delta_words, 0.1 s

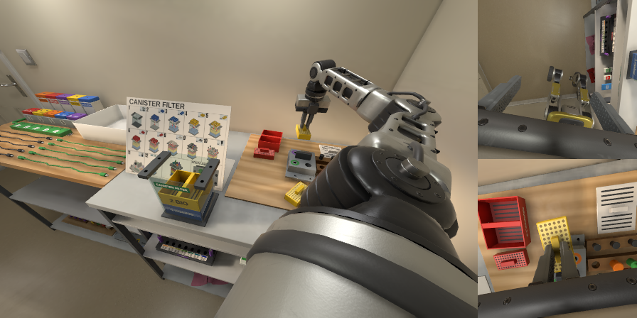R 276 298 615, 3 99 16, 99 0 -17, 11. L -365 88 -42, 0 100 0, 59 0 81, 110. Base. Head -54 38. Camera 453, 0 61 79, 100 0 0

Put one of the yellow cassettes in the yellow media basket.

R left 47 up 17 near 39 tipnear 1 cw 1 tipleft 1 close 11 L right 0 B500500500 E500500
